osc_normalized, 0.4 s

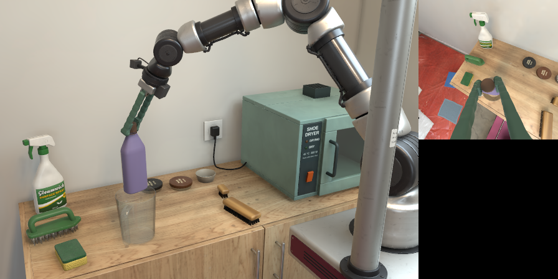R 557 446 353, 38 32 -87, 64 -77 0, 28. Camera -530 727 719, 85 -41 -34, -43 -90 0

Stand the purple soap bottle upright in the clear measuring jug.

[0.008, 0.001, -0.381, 0.000, 0.000, 0.000, 1.00]
